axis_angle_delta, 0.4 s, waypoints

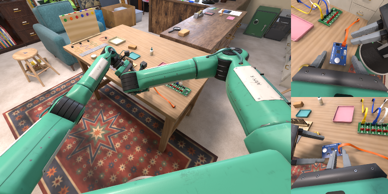R 631 -104 68, 61 -37 -70, -52 -86 0, 18. L 702 -67 49, -37 -63 -68, -86 51 -1, 80. Camera 134 -16 543, 65 -13 -75, -19 -98 0

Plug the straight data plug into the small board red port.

right position: -2.5 -0.5 5.1; rotation: 0.79 -0.49 0.37 0.1
left position: 0.8 1.5 5.1; rotation: -0.62 -0.17 -0.77 0.1
